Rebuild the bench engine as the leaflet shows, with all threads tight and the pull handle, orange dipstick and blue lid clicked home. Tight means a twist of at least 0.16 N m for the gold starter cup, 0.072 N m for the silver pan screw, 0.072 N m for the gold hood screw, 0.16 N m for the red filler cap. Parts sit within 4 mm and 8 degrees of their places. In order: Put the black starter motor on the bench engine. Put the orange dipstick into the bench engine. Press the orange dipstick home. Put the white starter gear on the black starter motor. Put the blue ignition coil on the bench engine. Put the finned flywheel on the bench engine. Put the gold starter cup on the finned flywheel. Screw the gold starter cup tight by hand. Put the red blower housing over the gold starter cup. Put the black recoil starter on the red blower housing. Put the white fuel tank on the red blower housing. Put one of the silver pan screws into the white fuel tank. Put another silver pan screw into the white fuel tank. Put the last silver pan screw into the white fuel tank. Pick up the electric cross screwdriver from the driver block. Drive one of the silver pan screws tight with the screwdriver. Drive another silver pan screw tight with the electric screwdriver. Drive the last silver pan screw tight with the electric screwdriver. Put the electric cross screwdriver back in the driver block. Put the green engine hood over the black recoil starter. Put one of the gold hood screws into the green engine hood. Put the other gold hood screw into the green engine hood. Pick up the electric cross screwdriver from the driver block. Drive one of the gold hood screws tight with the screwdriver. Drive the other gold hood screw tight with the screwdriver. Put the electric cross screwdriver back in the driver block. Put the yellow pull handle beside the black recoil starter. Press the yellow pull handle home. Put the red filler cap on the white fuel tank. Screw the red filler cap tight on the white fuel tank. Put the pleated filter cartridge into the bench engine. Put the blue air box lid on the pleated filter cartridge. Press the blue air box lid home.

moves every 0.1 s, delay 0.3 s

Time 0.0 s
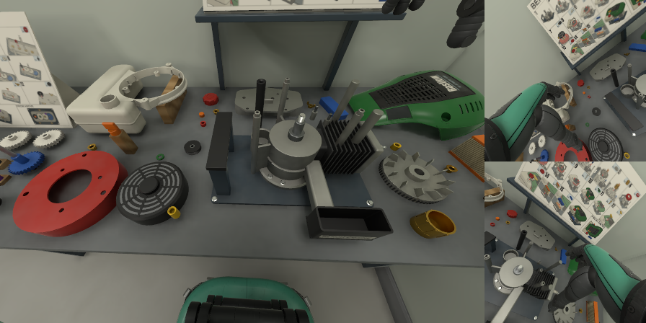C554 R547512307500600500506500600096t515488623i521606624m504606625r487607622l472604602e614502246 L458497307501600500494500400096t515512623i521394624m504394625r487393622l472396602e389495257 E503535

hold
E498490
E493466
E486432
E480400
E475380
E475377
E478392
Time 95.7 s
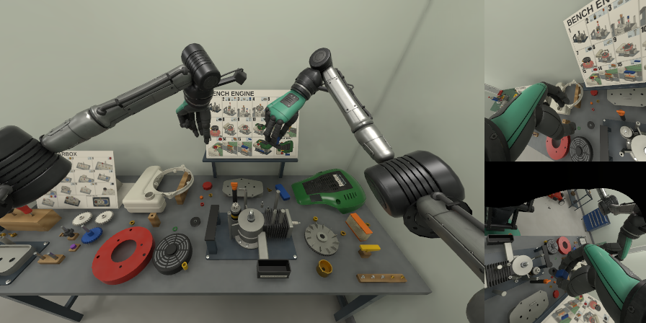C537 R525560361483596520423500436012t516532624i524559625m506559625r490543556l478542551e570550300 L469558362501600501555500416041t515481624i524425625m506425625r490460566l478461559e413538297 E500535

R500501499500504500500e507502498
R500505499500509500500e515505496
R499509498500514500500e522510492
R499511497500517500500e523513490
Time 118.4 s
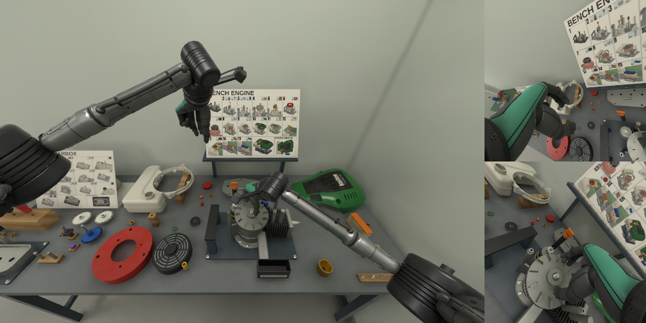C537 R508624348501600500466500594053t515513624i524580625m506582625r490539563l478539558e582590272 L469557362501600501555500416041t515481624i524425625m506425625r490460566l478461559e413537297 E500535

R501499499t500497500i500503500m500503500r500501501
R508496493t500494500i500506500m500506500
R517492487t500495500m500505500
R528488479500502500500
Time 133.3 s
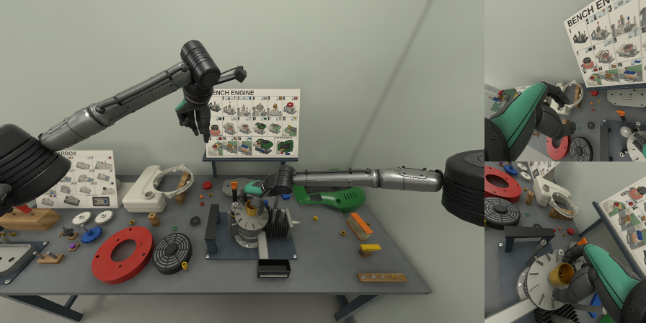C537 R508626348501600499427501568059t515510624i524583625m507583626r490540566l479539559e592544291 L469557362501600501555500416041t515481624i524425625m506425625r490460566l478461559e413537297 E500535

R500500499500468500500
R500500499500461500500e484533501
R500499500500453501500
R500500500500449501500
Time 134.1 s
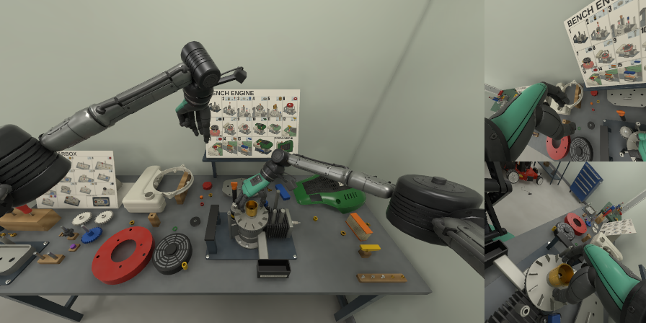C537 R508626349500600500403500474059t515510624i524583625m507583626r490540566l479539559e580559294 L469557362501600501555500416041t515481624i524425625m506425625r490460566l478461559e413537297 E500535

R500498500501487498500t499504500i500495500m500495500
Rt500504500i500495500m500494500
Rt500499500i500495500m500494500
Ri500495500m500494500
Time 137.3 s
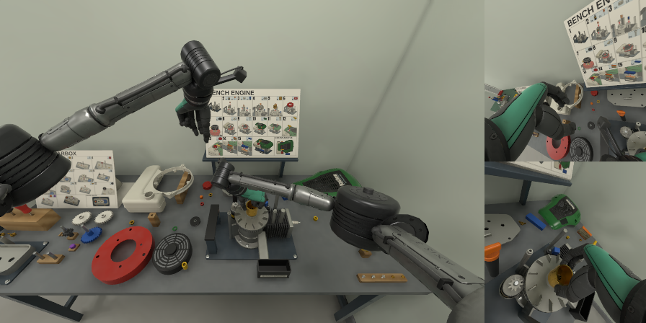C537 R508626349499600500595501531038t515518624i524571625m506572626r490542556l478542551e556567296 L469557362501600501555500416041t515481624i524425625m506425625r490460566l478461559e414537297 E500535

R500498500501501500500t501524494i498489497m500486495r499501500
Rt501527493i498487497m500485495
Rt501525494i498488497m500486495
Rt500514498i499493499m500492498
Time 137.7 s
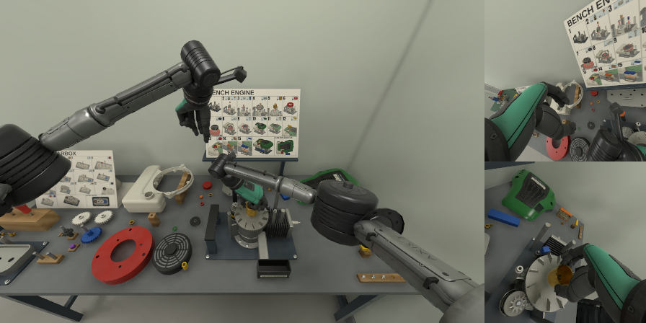C537 R508626349500600500599500488038t515518624i524571625m506572626r490542556l478542551e545564297 L469557362501600501555500416041t515481624i524425625m506425625r490460566l478461559e413537296 E500535

R500499500t500502500i500499500m500498500
R500499500500499500500t500499500i500501500m500501500
Rt500499500i500501500m500501500
R500499500500499500500t500499500i500502500m500502500
Rt500498500i500502500m500502500
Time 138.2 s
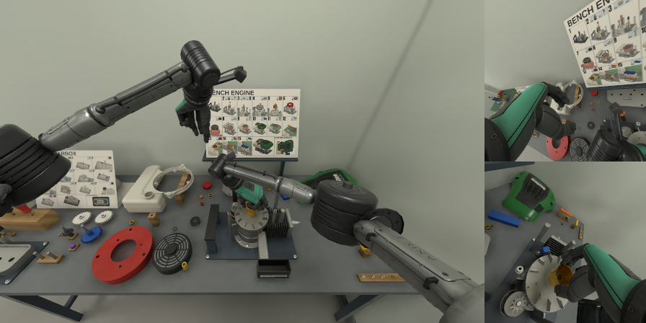C537 R508626349500600500599500488041t515517625i524572626m507573626r489543556l478542551e545564297 L469557362501600501555500416041t515481624i524425625m506425625r490460566l478461559e413537297 E500535

R500500500500491500500t500494499i500508499m499508499r501498502l501499502
R500500500500472500500t500493500i500510500m499509499r501498504l500499503
R500500499499456500500t500495500r500498507l501498506e537493504
R501500499499449500500t500498500m500503500l500499504
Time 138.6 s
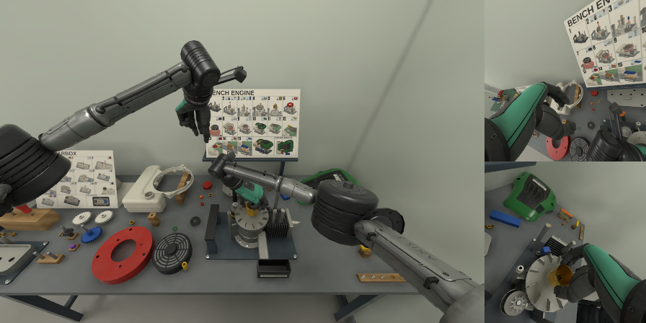C537 R508626349500600500600500490045t515515625i524574626m507575626r489543556l478542551e546564297 L469557362501600501555500416041t515481624i524425625m506425625r490460566l478461559e413537297 E500535

R501500499500448500500t500501500r500499503
R500500499500449501500r500500502l500500502e544485498
R499500499499449500500r500500502
R499500499499448500500r500500502
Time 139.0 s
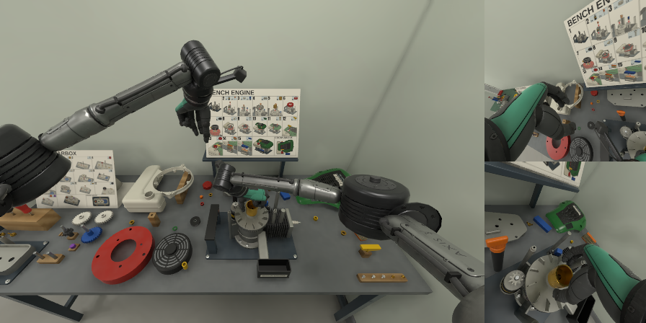C537 R508625349500600500586500551060t515509624i524584626m506584625r490540563l478540556e559562298 L469557362501600501555500416041t515481624i524425625m506425625r490460566l478461559e413537297 E500535

R500500499500448501500r500500502l500500502e543485489
R500499499500449501500
R500499500499449501500l501500501
R500500500499450501500l501500501e525484490
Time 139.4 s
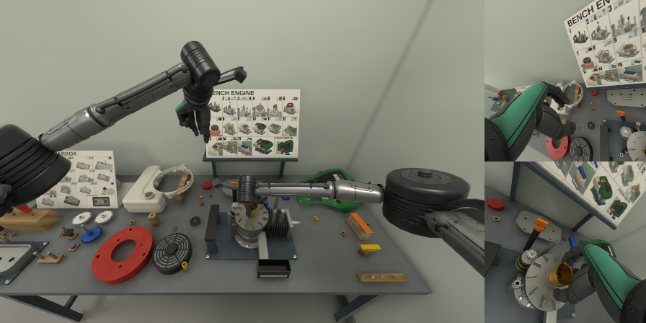C537 R508626349501600499536500593059t515510624i524584626m506584626r490540565l478539558e577556296 L469557362501600501555500416041t515481624i524425625m506425625r490460566l478461559e413537297 E500535

R500500500500453501500e515478495
R500499501500460501500
R500498502499467502500
R500499502499471501500
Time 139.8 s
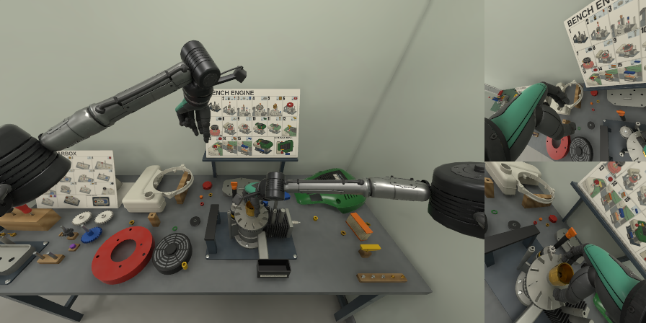C537 R508626348501600499462501593059t515510624i524584626m506584626r490540566l479539559e590549291 L469557362501600501555500416041t515481624i524425625m506425625r490460566l478461559e413537297 E500535

R500499502500471501500
R500499501500470500500
R500500500500470500500e497527498
R499499499500467501500e493533498
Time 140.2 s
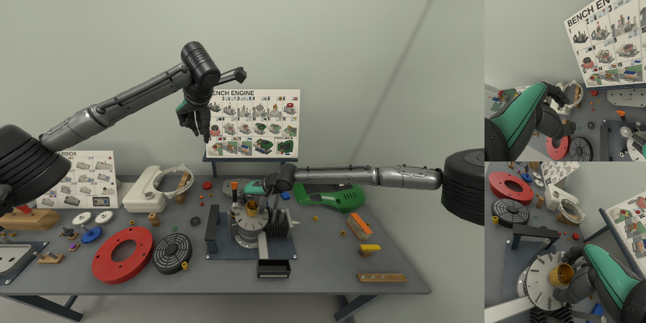C537 R508626349501600500418501557059t515510624i524584626m506584626r490540566l479539560e591543292 L469557362501600501555500416041t515481624i524425625m506425625r490460566l478461559e413537297 E500535

R500500499500459501500e481532503
R500499500500452500500
R500500500500448500500
R500500501500447500500t500504500i499497500m500496500
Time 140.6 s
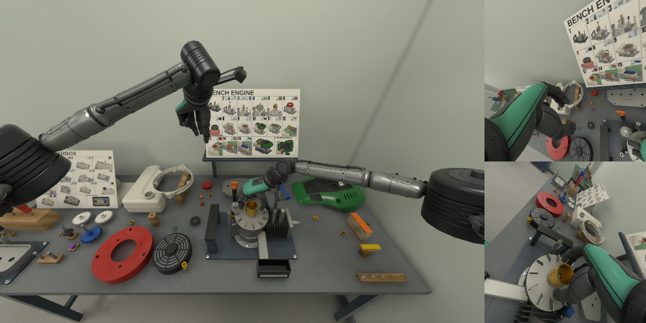C537 R508625349500600500401500514059t515510624i524584626m506584626r490540566l479539560e590552291 L469557362501600501555500416041t515481624i524425625m506425625r490460566l478461559e413537297 E500535

R500500500500447500500t500505500i499496500m500495500
R500499500500454500500i500495500m500495500
R500499500501473499500t500504500i500495500m500495500
Rt500504500i500495500m500495500
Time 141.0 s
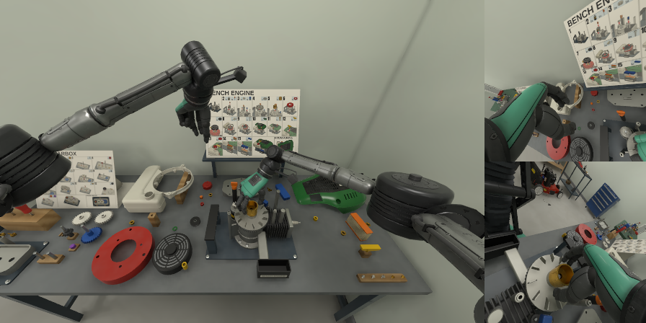C537 R508626349500600500418499443055t515512625i524582626m506582626r490540566l479539560e572559297 L469557362501600501555500416041t515481624i524425625m506425625r490460566l478461559e413537297 E500535

Rt500504500i500494500m500494500
R501499501500501499500t500499500i500494500m500494500
Ri500494500m500498500
R500500500500502500500i500497500m500500499
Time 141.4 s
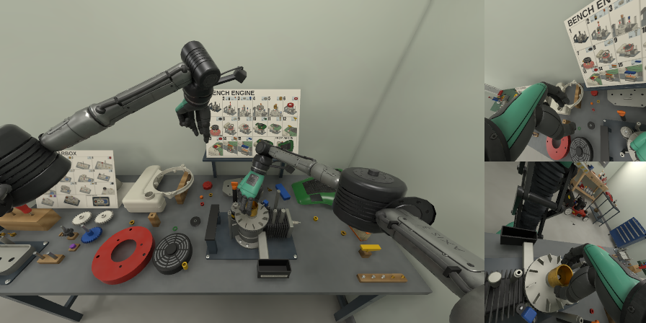C537 R508626348500600500441500419045t515516625i524576626m506575626r490540566l479539560e556558299 L469557362501600501555500416041t515481624i524425625m506425625r490460566l478461559e414537297 E500535

R501500500500507500500t501509499i499496499m500495498r500500499l500500499
R501501501500516500500t502519497i499491498m500491497r500500497l500500497e524499499
R501501501501533499500t502526494i498488496m500487496
R501501500501548499500i498487496r500500497
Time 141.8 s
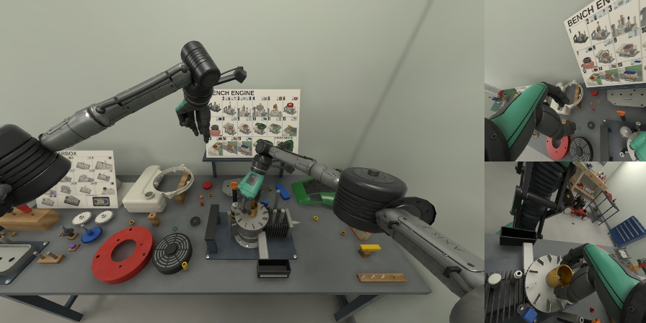C537 R508626348500600500440500420043t515515625i524572626m506574626r490540566l479539560e556558300 L469557362501600501555500416041t515481624i524425625m506425625r490460566l478461559e413537297 E500535

R501500500500556500500t502525494i498486496m500487496r500500497l501501498e563499481
R501500500500555501500t502524494l501501498
R501500500501549501500r500500497l501501498
R501501500501544500500r500500497l500500498e528485490
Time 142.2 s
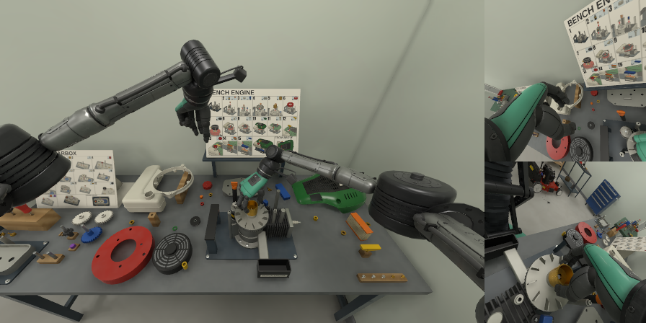C537 R508626349501600500412501453038t515519624i524572625m506573625r490540563l479539557e573558297 L469557362501600501555500416041t515481624i524425625m506425625r490460566l478461559e414537297 E500535

R501501500500540500500
R501500500500537500500m499487496r500501497l500500498
R501500499500536500500
R501501499500537500500e504501497
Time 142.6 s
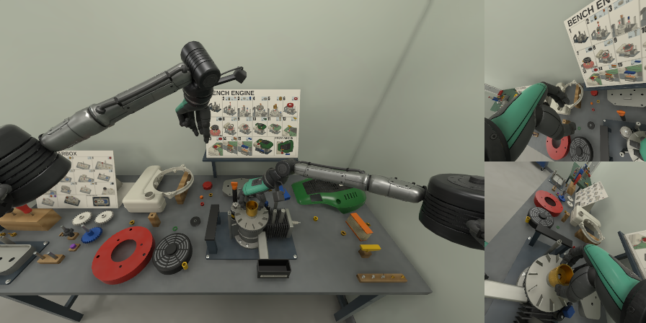C537 R508626349501600500405501530038t514519624i524572625m507573625r490540560l479540554e590555291 L469557362501600501555500416041t515481624i524425625m506425625r490460566l478461559e413537297 E500535

R501501499500539499500r500501499l500501498
R502500499501542499500
R502500500501547499500
R502500500501553499500t503523494i498486497m500486496r499501499e477516509
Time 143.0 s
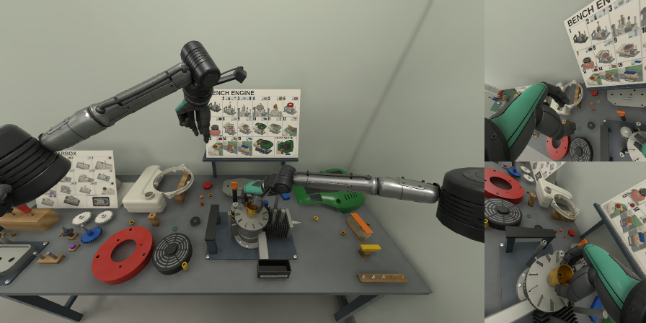C537 R508626349500600499428501570038t514519624i524572625m506573625r490541557l479541552e593551289 L469557362501600501555500416041t515481624i524425625m506425625r490460566l478461559e414537297 E500535

R501500500501556499500
R501500500501557499500e459516514
R501499500500557499500
R501499500500556499500
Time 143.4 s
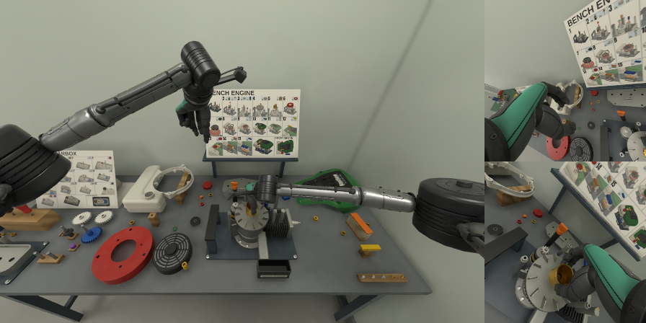C537 R508626349499600500497500600038t516519624i524572625m506573625r490542556l478541551e588557291 L469557362501600501555500416041t515481624i524425625m506425625r490460566l478461559e413537297 E500535

R501499499500556499500e450514505
R501499499500556499500t500525494m500488496r500501500
R501499499500556499500e450506500
R500499499500555499500e452493502
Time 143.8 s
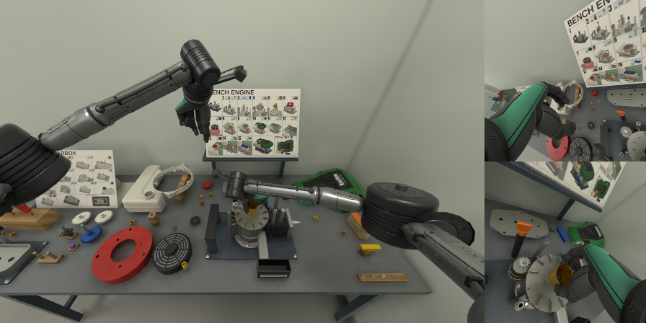C537 R508626349499600500572501570038t516518624i524571625m506572625r490542556l478542551e570564295 L469557362501600501555500416041t515481624i524425625m506425625r490460566l478461559e414537297 E500535

R500498499500541499500e466486504
R500498499501520499500
hold
hold
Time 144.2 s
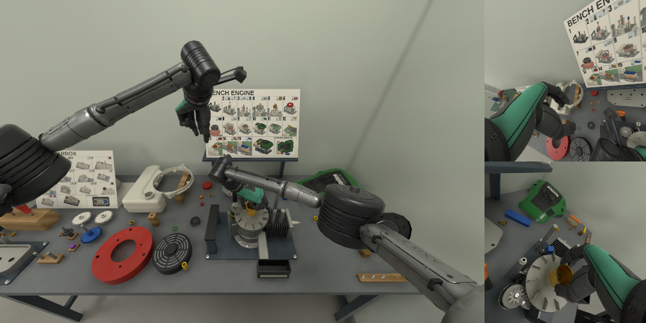C537 R508626349500600500600500497038t515519624i524571625m506572625r490543556l478542551e549566296 L469557362501600501555500416041t515481624i524425625m506425625r490460566l478461559e413537297 E500535

Rt501524494i498488497m500489496
Rt500512498i499494499m500494498
R500499500500498500500t500499500i500501500m499500500
Rm500501500
Rt500498500i500501500m500501500
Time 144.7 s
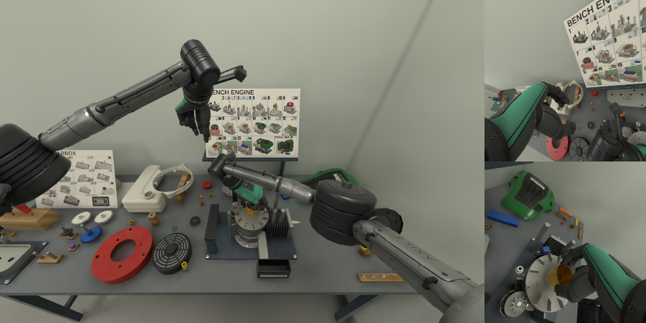C537 R508626349500600500599500487038t515518624i524571625m506572625r490543556l478542551e545564297 L469557362501600501555500416041t515481624i524425625m506425625r490460566l478461559e413537297 E500535

Rt500498500i500502500m500502500
R500499500500495500500t500497500i500503500m500503500
R500499500500478501500t500493500i500511500m500509500r500499504l500499501
R501500501500459501500t500494500i500509500l500498505
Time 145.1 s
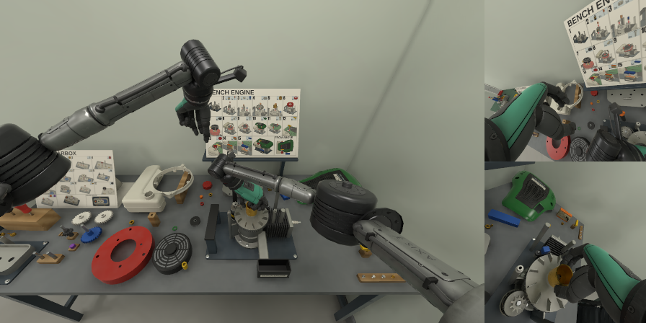C537 R508626349500600500599500488042t515516624i524573625m506574625r490543556l478542551e545564297 L469557362501600501555500416041t515481624i524425625m506425625r490460566l478461559e413537297 E500535

R501500500500450500500t500496500r500497504l500499504e542491503
R501500499500448500500t500499500r500499505l500500505
R500500499499448500500i499500500r500499505l501499504
R500501499499449500500r500500504l501499504e544485496
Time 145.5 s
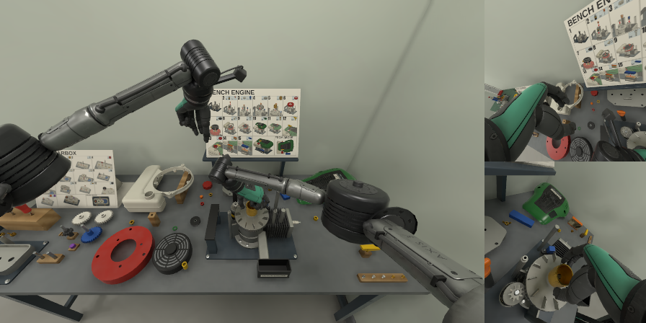C537 R508626349500600500598500519056t515511624i524582626m506581625r490542559l478540552e553564297 L469557362501600501555500416041t515481624i524425625m506425625r490460566l478461559e414537297 E500535

R499500499500449501500
R500499499500449501500r500500501e544483490
R500499499500448501500r500500501
R500499500500448501500
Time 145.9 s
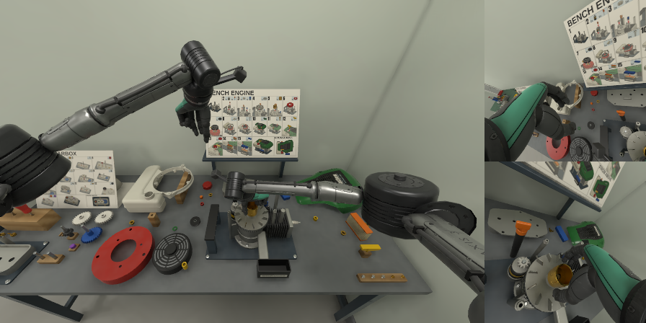C537 R508626349500600500558500582059t515510624i524583626m506583625r490540565l478539558e571558297 L469557362501600501555500416041t515481624i524425625m506425625r490460566l478461559e413537297 E500535

R500500500500450501500e527484489
R500500500499452501500
R500499502499458501500e508477499
R500499502500465501500
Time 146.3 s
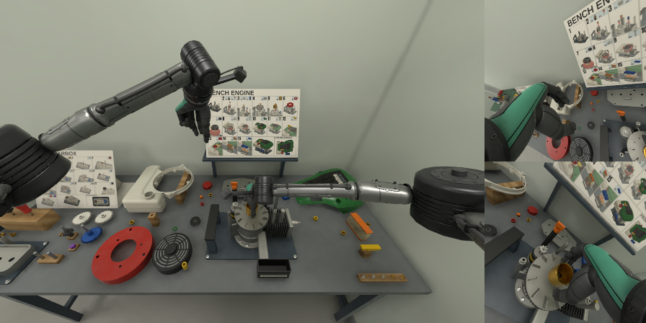C537 R508626349500600500485500599059t515510624i523583626m506583625r490540566l479539559e587552292 L469557362501600501555500416041t515481624i524425625m506425625r490460566l478461559e413537297 E500535

R500498502500470501500
R500498502500471501500
R500499502500471500500
R500500501500470500500e497526498
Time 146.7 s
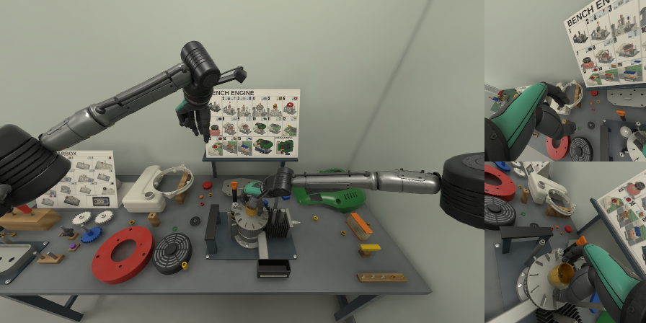C537 R508626348501600500434501575059t515510624i523583626m506583625r490540566l479539559e592544291 L469557362501600501555500416041t515481624i524425625m506425625r490460566l478461559e413537297 E500535

R500500499500469501500e496532497
R501500499500462501500e486533500
R500500500500453500500
R500499500500449500500
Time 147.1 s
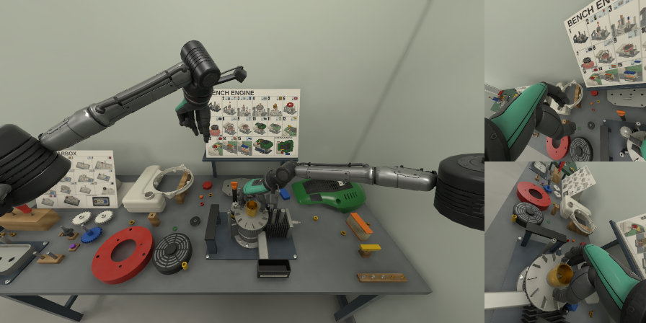C537 R508626349501600500407501537059t515510624i523583626m506583625r490540566l479539559e590548292 L469557362501600501555500416041t515481624i524425625m506425625r490460566l478461559e413537297 E500535

R499500500500448500500t500503500i500498500m501498500
R499500500500447500500t500505500i500495500m501495500
R500499500500449500500t500505500
R500498501500467499500t500505500i500495500m500495500
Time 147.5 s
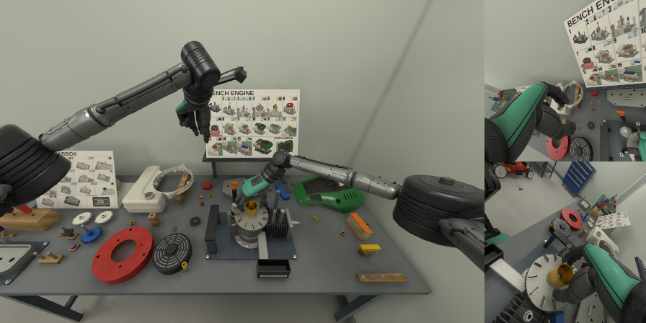C537 R508626349500600500403500475059t515510624i523583626m506583625r490540566l479539559e580559294 L469557362501600501555500416041t515481624i524425625m506425625r490460566l478461559e413537297 E500535

Rt500504500i500495500m500495500
Rt500504500i500495500m500495500
R502500500501500499500t500499500i500495500m500495500
Ri500495500m500495500
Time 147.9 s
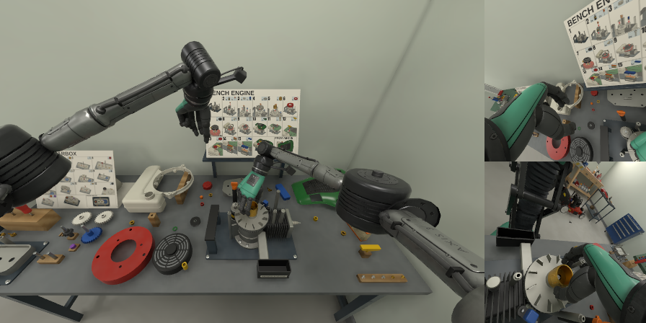C537 R508626348499600499439498421049t515515624i523578626m507578625r490540566l479539559e556559299 L469557362501600501555500416041t515481624i524425625m506425625r490460566l478461559e414537297 E500535

R501500500501501500500t500501500i500499500m500499500
R501500500500505500500t500510499i500496499m500496499r500500499
R501501501500512500500t501520497i499491498m499492497r500500497l501500498e518499500
R501501501500528499500t502527494i499487497m499487496
